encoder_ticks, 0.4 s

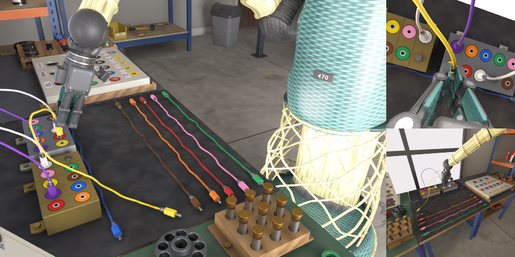R joints 145 30 11 102 -65 -36 59, 820 -400 115, 35 -14 -93, -36 -93 0, 8. Torso joints 474. Base. Camera 1183 324 531, -66 -56 -51, -65 76 0
3692,2390,2169,3207,1303,1636,2717,8,474,0,0,2048

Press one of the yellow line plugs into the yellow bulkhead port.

3685,2398,2171,3206,1308,1642,2711,0,474,0,0,2048
